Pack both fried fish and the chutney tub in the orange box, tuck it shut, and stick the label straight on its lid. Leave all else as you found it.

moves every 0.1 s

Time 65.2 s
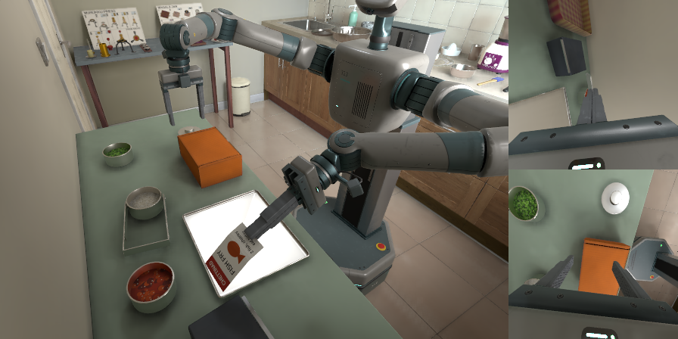C536 R442614477500600500588500548095e471552558 L497610344424542450465409477000e629566357

L482494574
L482495574e451490510
L482495574500501500500e448489513
L482496574e445488516
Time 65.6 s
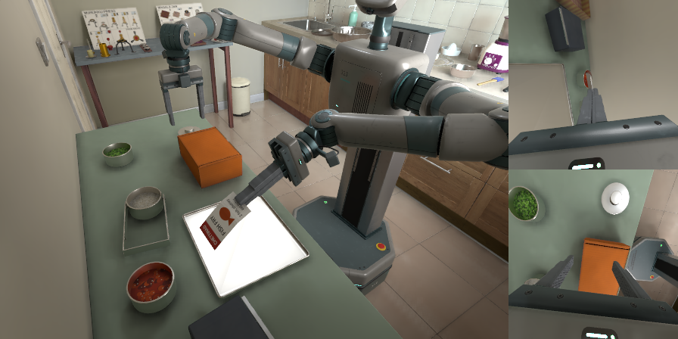C536 R442614477500600500588500548095e471552558 L490608370424542451465409477000e615563360

L482497574499502501500e443489519
L482499573e440491523
L483500573e439492526
L483501573500501501500e438494530
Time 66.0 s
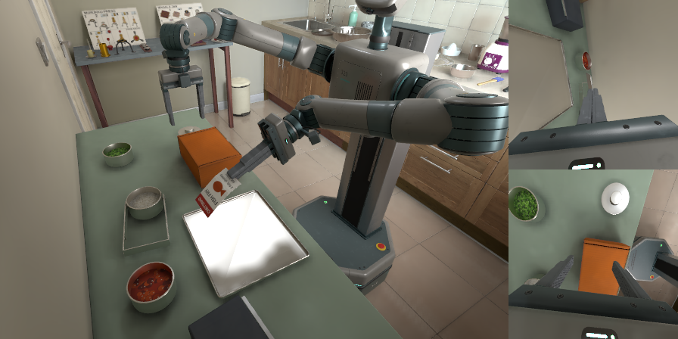C536 R442614477500600500588500548095e471552558 L484608392423541452466409478000e598559366

L483501573500501501500e437496534
L483502574500502501500e438496538
L482503574
L482503574499502501500
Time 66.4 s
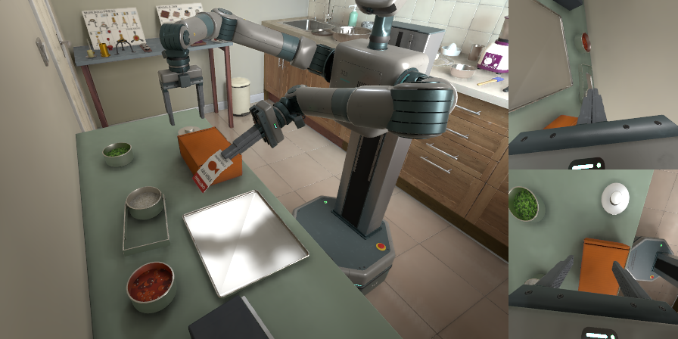C536 R442614477500600500588500548095e471552558 L478609415421540453466408479000e578557377

L483505573
L483505573499502501500
L483506572e448505552
L483506572500502501500e451505556
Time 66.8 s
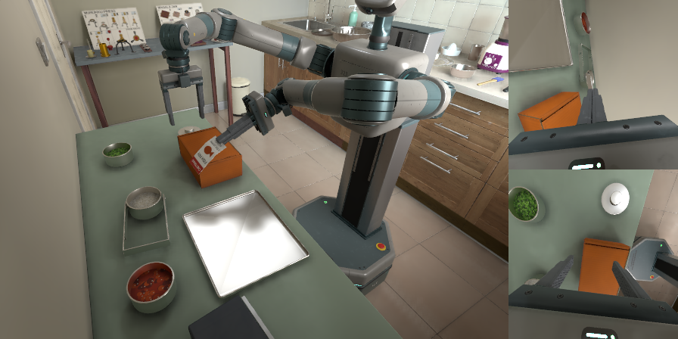C536 R442614477500600500588500548095e471552558 L472611437420539453466408480000e560559392

L483506572500502501500e455503559
L484507572500502501500e459494565
L484506569499502501500e464493565
L487505559e472495555
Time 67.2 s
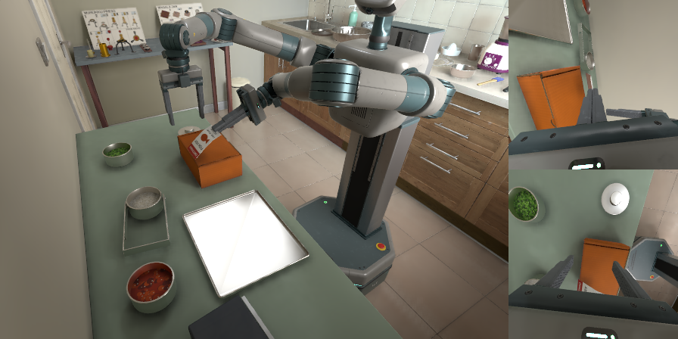C536 R442614477500600500588500548095e471552558 L467613459419538455467407481000e547557412

L490503546
L495502528500501501500
hold
hold
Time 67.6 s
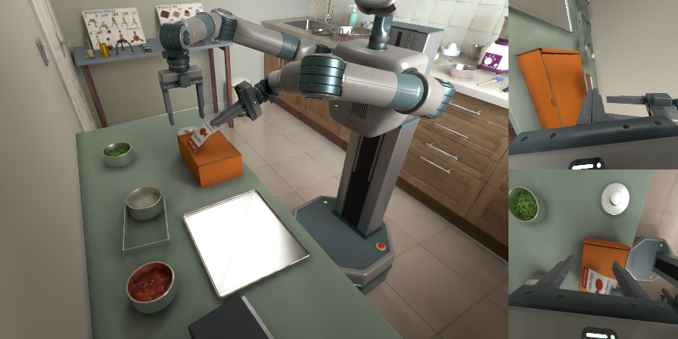C536 R442614477500600500588500548095e471552558 L464614468419537455467407482000e541558423

L501499502
hold
hold
hold
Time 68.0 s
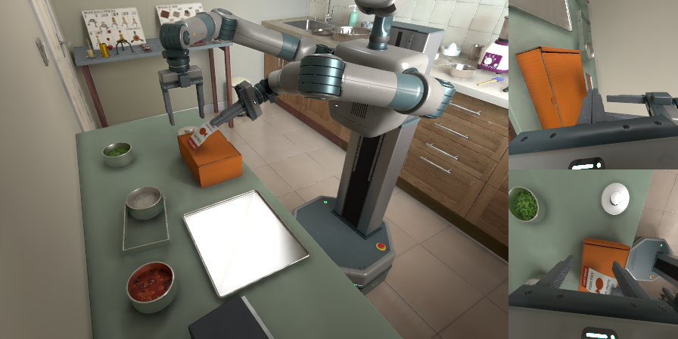C536 R442614477500600500588500548095e471552558 L464614469419537455467407482000e541558423

hold
L502499498
L503499497
hold
hold
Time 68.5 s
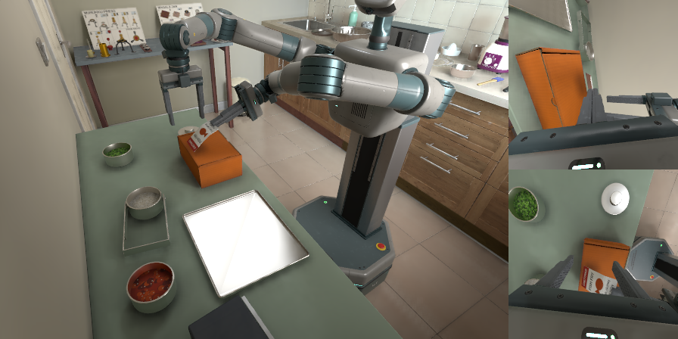C536 R442614477500600500588500548095e471552558 L465614468419537455467407482000e541558423

hold
hold
R504502495500500500460 L504505502
R508507489500500500460 L507512503e498499505
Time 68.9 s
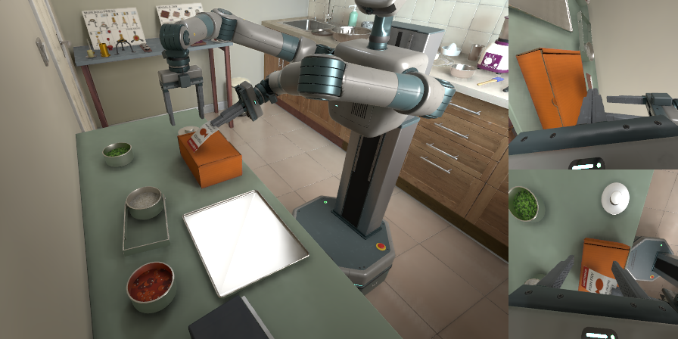C536 R442615477500600500588500548077e471552558 L465615469419537455467407482000e541558423

R513515479500500500460 L510519505e497495510
R517521472500500500460 L511521505e496498512
R519524468500500500460 L511522505
R520525467500501500477 L511523505500500499500
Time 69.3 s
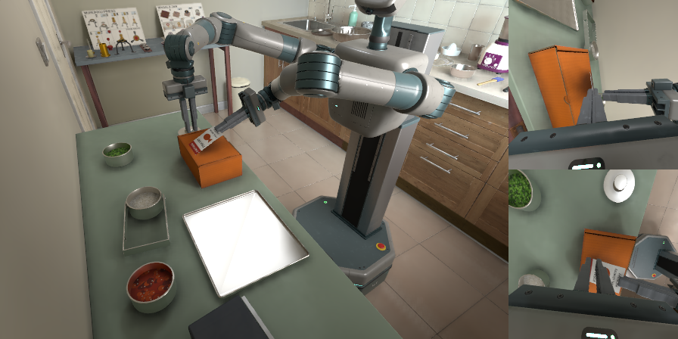C536 R446620470500600500588500548013e470554552 L467621470418537456468407482000e540557426

R517521471 L510523504
R514516478 L509520504
R509510486 L507514503
hold
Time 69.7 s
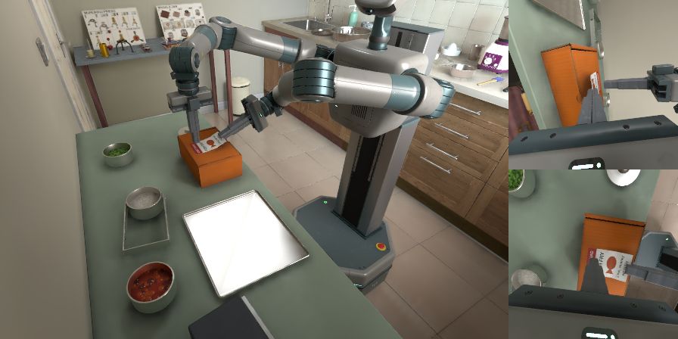C536 R451626462500600500588500547000e470557545 L470627471419538456467407482000e538562428

hold
hold
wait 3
R502498500
R503498499
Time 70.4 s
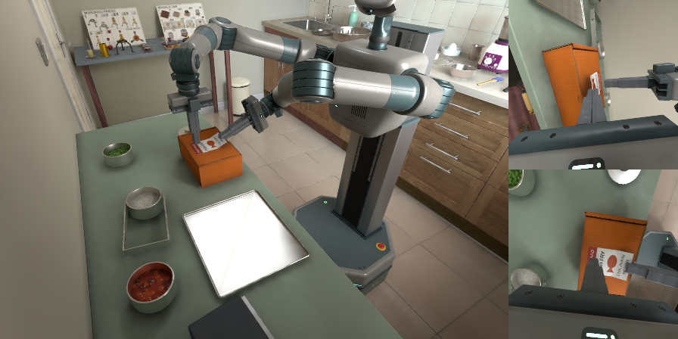C536 R451627461500600500588500547000e470557544 L470628471419538455467407482000e538562428

hold
hold
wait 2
R501505500
R501511500
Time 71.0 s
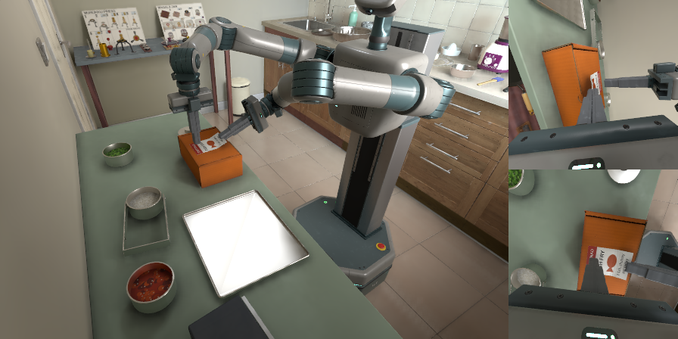C536 R451627461500600500588500547000e470557544 L470628471419538455467407482000e538562428

R501517500
R501517500
R502513500
L502498500500501500514
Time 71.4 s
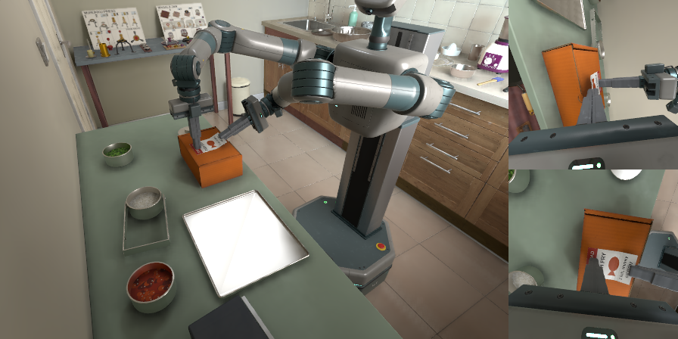C536 R451632461500600500588500547000e470560544 L470628471419538455467407482000e538562428

L502496500
L503493501
L508490503
L515488507e502484508
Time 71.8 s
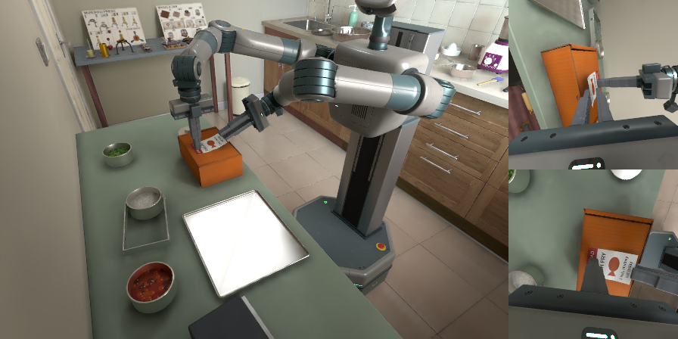C536 R451632461500600500588500547000e470560544 L471627472418538456467407482014e538561428

L522487509e503475514
R502501500 L526485508e504474513
R503492501 L526485496e507478500
R508484503 L525485482e513474490
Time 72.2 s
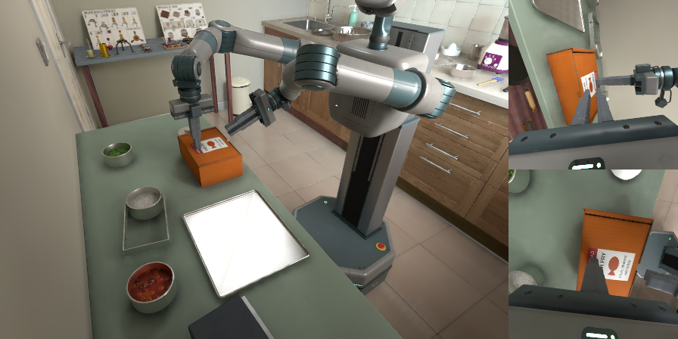C536 R451632461500600500588500547000e470560544 L477623474418538456467407483014e540554431

R520484510 L525484468e520467481
R532490516 L526483459500499500521e525467472
R530505515 L527482456e527472464
R520515510 L526483455500499500540e528479459
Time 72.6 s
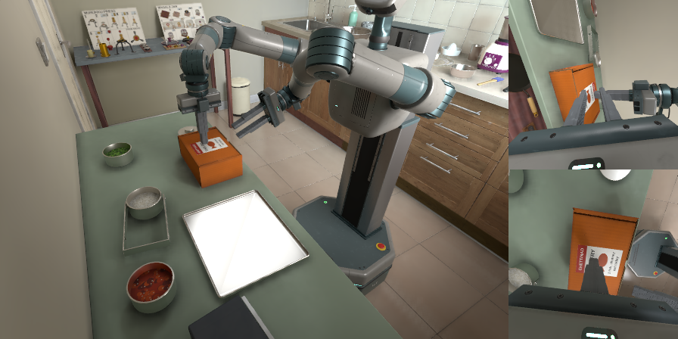C536 R458629465500600500588500547000e470557549 L485618463418537456467407483035e546544424

R508516504 L522485460500499500525e526484462
L517488467e522489469
R502504500 L512492480e514494481
R502501500 L507495490e508497489
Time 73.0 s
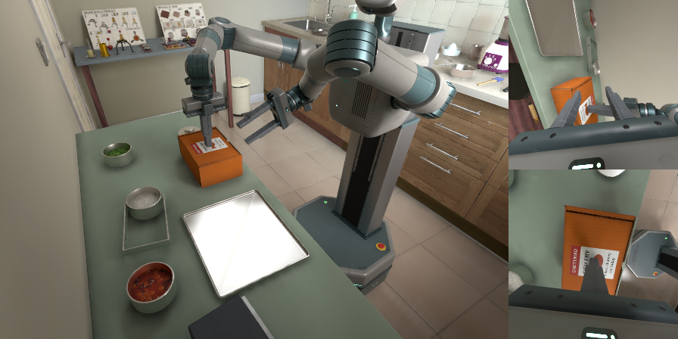C536 R460632466500600500588500547000e469558551 L491614452419538456467407482060e553539414

R504492501 L503498496500500500500e504499495
R508484503
R520484510e503487508
R530490515e502489514
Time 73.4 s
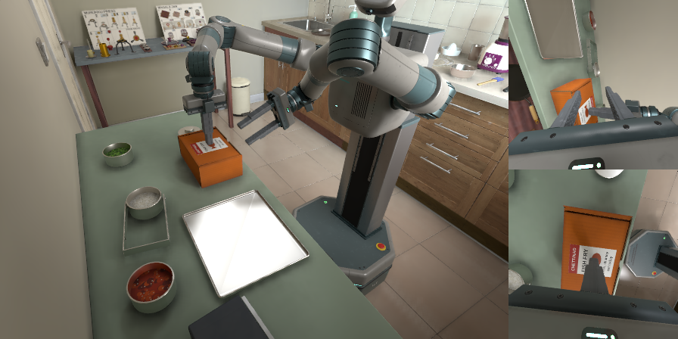C536 R462630467500600500588500547000e470557552 L491614451419538456467407482060e555539413

R528505515
R518515510
R508516504
hold
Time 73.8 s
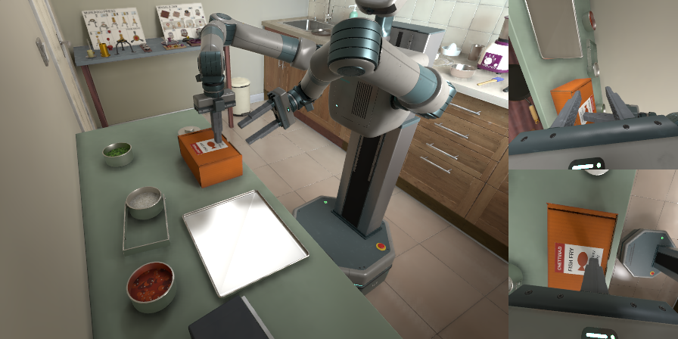C536 R468632471500600500588500547000e469556555 L491614452419538456467407482060e555539413

hold
hold
R502493501
R502483503501499500528
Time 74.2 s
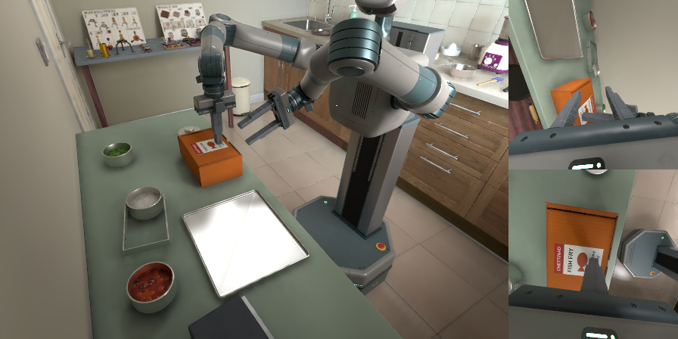C536 R468632471500600500588500547001e469556555 L491614451419538456467407482060e554539413

R502469510
R503457519500500500540
R503452529500500500536
R504454535500500500524
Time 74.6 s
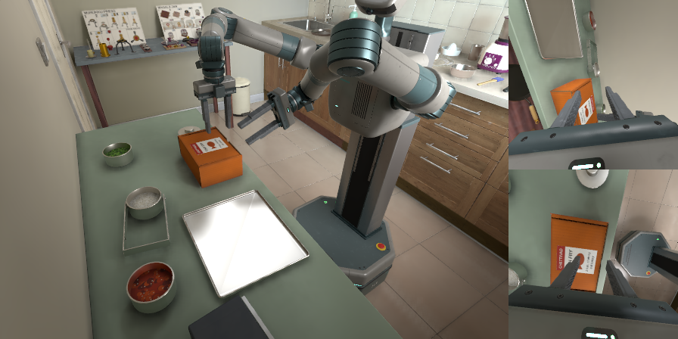C536 R469620477500600500588500548078e471552560 L491614451419538456467407482060e554539413

R503461533e507483530
R503471527
R502482516
hold
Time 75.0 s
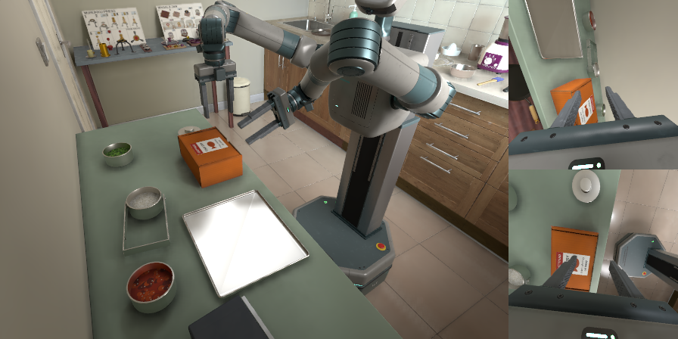C536 R469612485500600500588500548080e473547569 L491614452419538456467407482060e555539413

R502495503
hold
hold
hold
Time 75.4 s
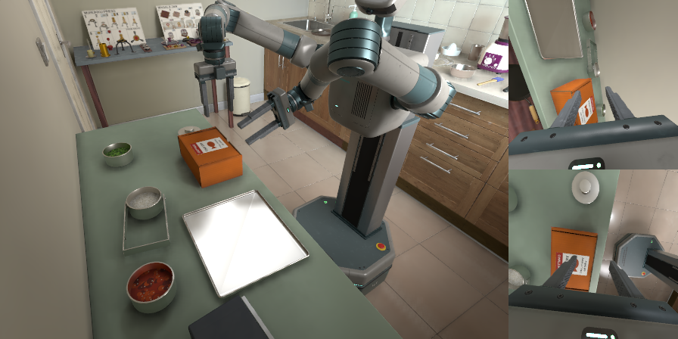C536 R469611485500600500588500548080e473547570 L491614451419538456467407482060e555539413

hold
hold
hold
hold
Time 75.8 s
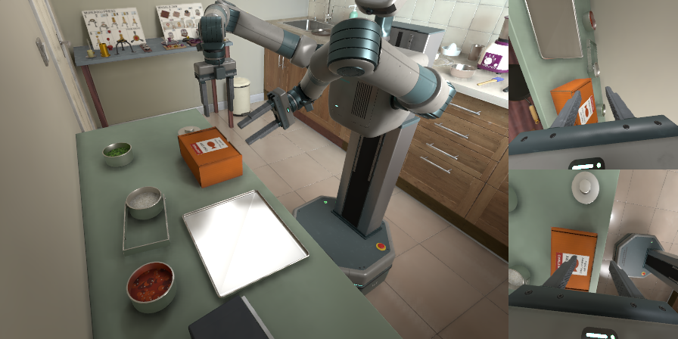C536 R469611485500600500588500548080e473547570 L491614451419538456467407482060e554539413

hold
hold
hold
hold
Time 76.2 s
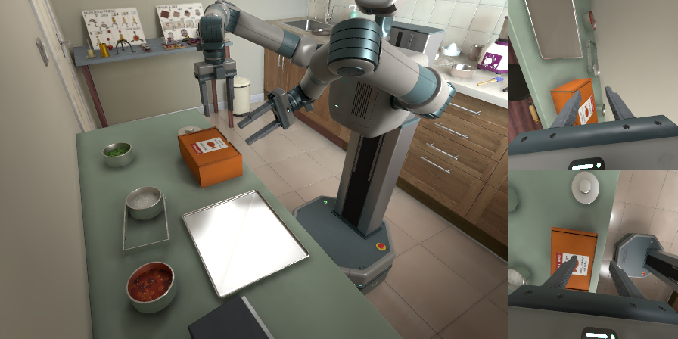C536 R469611485500600500588500548080e473547570 L491614451419538456467407482060e554539413

done
